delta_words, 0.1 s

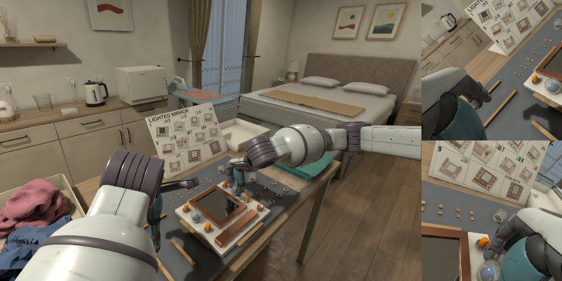R 111 531 671, -1 100 1, -23 -1 97, 33, tips 21 29 153, 34 83 155, 9 83 154. L -146 428 395, 0 100 0, 40 0 -92, 119, tips 21 12 152, 30 -128 154, 6 -128 154. Base. Camera 599, 1 44 90, 100 -2 0

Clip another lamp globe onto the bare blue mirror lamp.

R up 1 open 1t500499500i500501500m500501500 L right 0 close 1t501500500i500500500 B500500500
